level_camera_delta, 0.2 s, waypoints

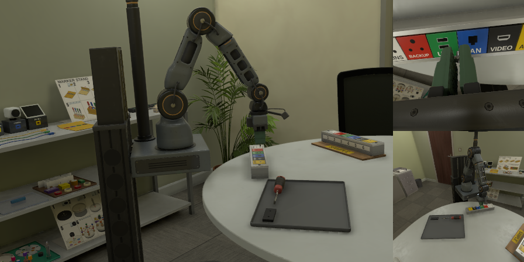R 223 377 1604, 1 100 -1, -3 -1 -100, 8. Base. Camera 483, -1 20 98, 100 7 0

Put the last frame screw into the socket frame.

R503500557501480500499 B500500500
